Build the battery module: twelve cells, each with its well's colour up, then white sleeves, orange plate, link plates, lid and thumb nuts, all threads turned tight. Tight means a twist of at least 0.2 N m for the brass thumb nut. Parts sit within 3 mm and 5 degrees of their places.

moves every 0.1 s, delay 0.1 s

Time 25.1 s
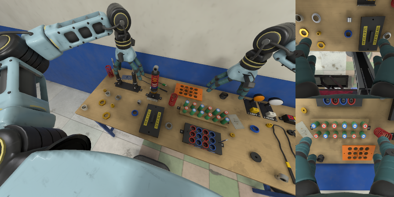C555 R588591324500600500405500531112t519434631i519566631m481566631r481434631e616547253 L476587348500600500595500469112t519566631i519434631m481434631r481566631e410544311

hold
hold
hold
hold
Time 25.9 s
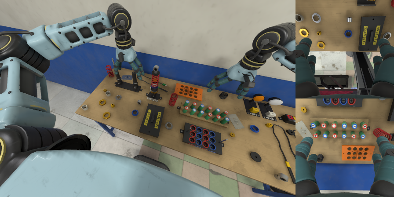C555 R587591324500600500403500524100t519443632i519559632m481559632r481441632e615547254 L476587349500600500595500469112t519566631i519434631m481434631r481566631e410544311

R488500504500455500500t500510499i500490499m500490499r500510499
R487499504500449500500t500511500i500489500m500489500r500511500
R486499504500447500500t500511500i500489500m500489500r500511500
R486500504500446500500t500512500i500489500m500489500r500511500
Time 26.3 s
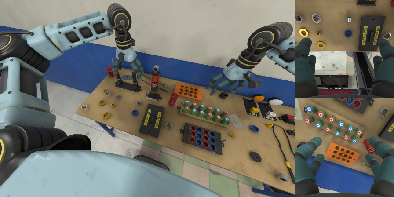C555 R584591326500600500403500475075t519455631i519546631m481546631r481454631e614547256 L476587349500600500595500469112t519566631i519434631m481434631r481566631e410544311

R486500504500446500500t500512500i500489500m500489500r500511500
R486500504500446500500t500512500i500489500m500489500r500511500
R486499504501445500500t500512500i500489500m500489500r500511500
R486499504501445500500t500512500i500488500m500488500r500512500
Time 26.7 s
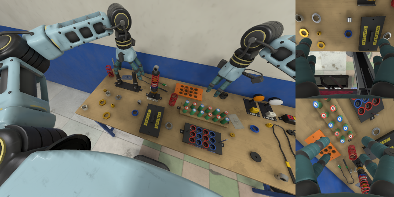C555 R580592327500600499432500427048t519470631i519534631m481534631r481466631e612548259 L476587349500600500595500469112t519566631i519434631m481434631r481566631e410544311

R486499504501445500500t500513500i500488500m500488500r500512500
R486500504500445500500t500511500i500487500m500487500r500513500
R487500505500446500500t500506500i500487500m500487500r500513500
R486500505500446500500t500504499i500494499m500494499r500506499
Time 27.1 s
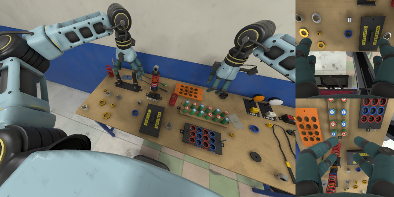C555 R575591329500600500484500401021t519483631i519520632m481520632r481480632e610548261 L476587349500600500595500469112t519566631i519434631m481434631r481566631e410544311

R486499505500446500500t500513495i500483493m500483493r500517493e492498508
R486499504500445500500t500504499i500493498m500493498r500507498
R486500504500445500500t500508497i500486495m500486495r500514495
R487502504500445500500t500494503i500505503m500505503r500495503
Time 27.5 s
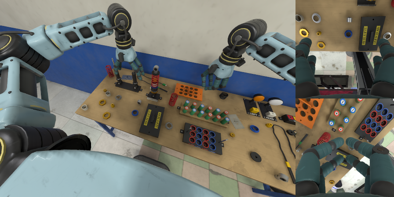C555 R571591331500600500540500408002t519491629i519508628m481508628r481492628e607548264 L476587349500600500595500469112t519566631i519434631m481434631r481566631e410544311

R487507504500445501500
R487520504500447501500t500494502
R487534504500450501500
R490549503501460500500
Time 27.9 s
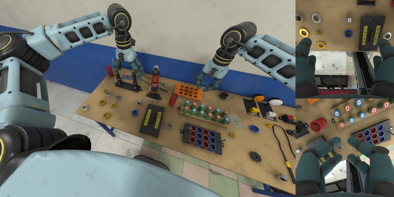C555 R568595332500600499579500439012t519486631i519513631m481514631r481486631e606549266 L476587349500600500595500469112t519566631i519434631m481434631r481566631e410544311

R493559502501471500500
R496565500501483500500
R498568499
R499569498
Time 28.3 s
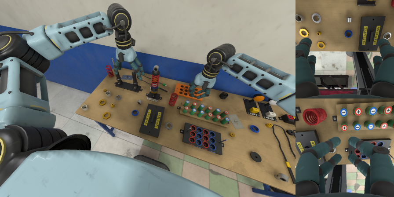C555 R565615333500600500594500466013t519485631i519514631m481514631r481486631e604558267 L476587349500600500595500469112t519566631i519434631m481434631r481566631e410544311

R500569498
R500565498
R500561498
R500549498
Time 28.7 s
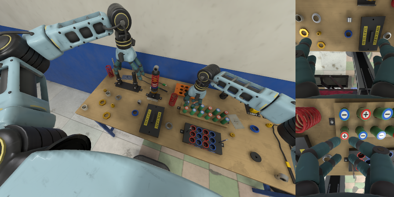C555 R565633333500600500594500467013t519485631i519514631m481514631r481486631e603565267 L476587349500600500595500469112t519566631i519434631m481434631r481566631e410544311

R500537498
R501522499
R501511499
hold
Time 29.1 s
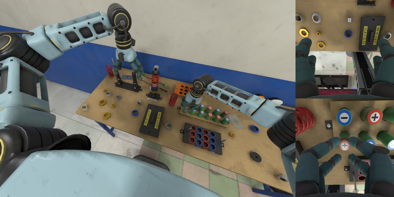C555 R565645333500600500594500467013t519485631i519514631m481514631r481486631e601571268 L476587349500600500595500469112t519566631i519434631m481434631r481566631e410544311

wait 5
R500499498
hold
hold
R500499498
hold
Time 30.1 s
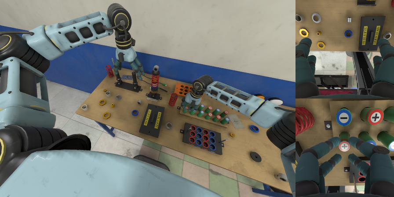C555 R565645333500600500594500467013t519485631i519514631m481514631r481486631e601571267 L476587349500600500595500469112t519566631i519434631m481434631r481566631e410544311

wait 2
R501509500500499500500t500505500i500495500m500495500r500505500
R501518501
R500523501i500495500m500495500r500505500
R500520501t500505500i500495500m500495500r500505500
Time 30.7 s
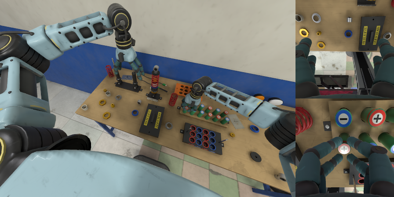C555 R565649333500600500595500468004t519490631i519510631m481510631r481490631e600573268 L476587349500600500595500469112t519566631i519434631m481434631r481566631e410544311

Rt500505500i500495500m500495500r500505500
R500503499t500505500i500495500m500495500r500505500
R500487499t500502499i500496498m500496498r500504498
R500471499t500507497i500489495m500489495r500511495
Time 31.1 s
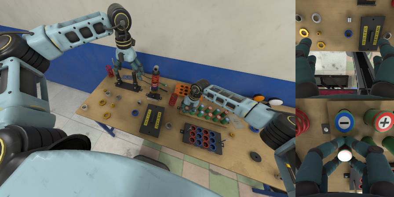C555 R565652334500600500595500468000t519493631i519507632m481507632r481493632e599574268 L476587349500600500595500469112t519566631i519434631m481434631r481566631e410544311

R500453499t500509496i500486494m500487494r500513494
R500440498
R500432493i500487494m500487494r500513494
R501432486t500509496i500485493m500486493r500515493e516468492
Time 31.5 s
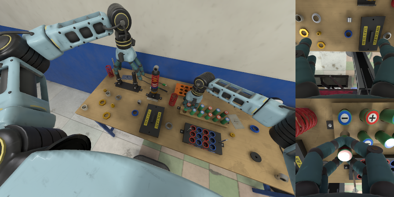C555 R565636333500600501595500468000t519494631i519506631m481506631r481494631e603567267 L476587349500600500595500469112t519566631i519434631m481434631r481566631e410544311

R501445469t500510495i500484492m500484492r500516492
R502461452i500483491r500517492
R502478437
R502489429
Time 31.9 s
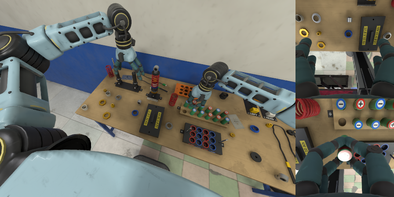C555 R566622322500600501595500468000t519495631i519506631m481506631r481494631e611561260 L476587349500600500595500469112t519566631i519434631m481434631r481566631e410544311

R502496425
R501500425r500516491
R501504426
R501511429
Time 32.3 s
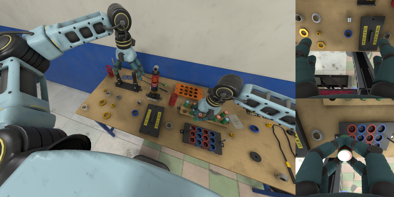C555 R566621301500600501595500468000t519495631i519506631m481506631r481495631e620560245 L476587349500600500595500469112t519566631i519434631m481434631r481566631e410544311

R501527442
R500544458
R500553475
R499553487e498516499
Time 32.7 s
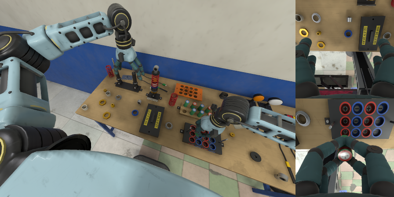C555 R567632286500600501595500468000t519495631i519506631m481506631r481495631e623564236 L476587349500600500595500469112t519566631i519434631m481434631r481566631e410544312

R499543494
R499532497
R500519498
hold
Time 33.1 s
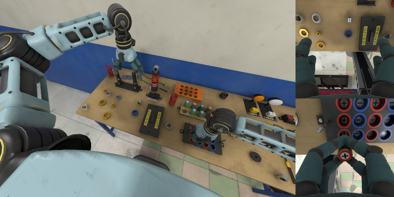C555 R567643285500600500595500468000t519495631i519506631m481506631r481495631e623567236 L476587349500600500595500469112t519566631i519434631m481434631r481566631e410544311

hold
hold
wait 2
R499500499
R499501500
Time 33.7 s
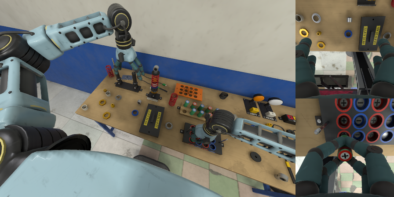C555 R567645285500600500595500468000t519495631i519506631m481506631r481495631e622568237 L476587349500600500595500469112t519566631i519434631m481434631r481566631e410544312

R499503501
R499504501
R500506500
R500506499
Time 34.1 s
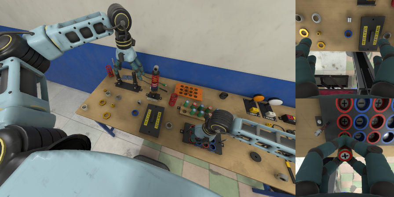C555 R567646285500600500595500468000t519495631i519506631m481506631r481495631e622568237 L476587349500600500595500469112t519566631i519434631m481434631r481566631e410544312

R500507499
R500507499
R500507499
R500507499
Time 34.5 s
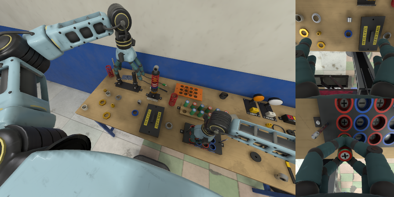C555 R567648285500600500595500468000t519495631i519506631m481506631r481495631e622569238 L476587349500600500595500469112t519566631i519434631m481434631r481566631e410544312

R499507499
R499507499
R500507499
R500508499
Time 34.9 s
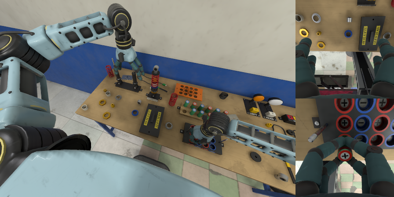C555 R567651285500600500595500468000t519495631i519506631m481506631r481495631e621570238 L476587349500600500595500469112t519566631i519434631m481434631r481566631e410544312

R500506499
hold
hold
hold
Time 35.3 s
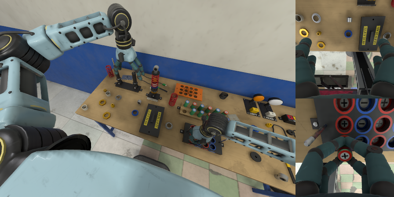C555 R567652285500600500595500468000t519495631i519506631m481506631r481495631e621571238 L476587349500600500595500469112t519566631i519434631m481434631r481566631e410544312

hold
hold
R500501499
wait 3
R500502499t500508496i500486493m500486493r500514493
R500503499t500501498i500495496m500495496r500505496
R500504499t500493500i500505499m500505499r500494499
Rt500491500i500509500m500509500r500491500
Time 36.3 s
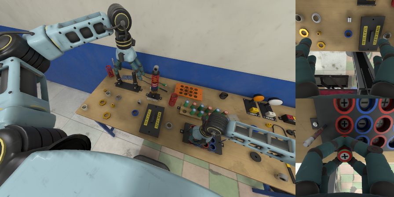C555 R567653285500600500595500468000t519492630i519506630m481507630r481493630e621571238 L476587349500600500595500469112t519566631i519434631m481434631r481566631e410544312

R500499499t500493501i500509501
R500492499i500508501r500494501
R500480499i500503501
R499468500i500501500
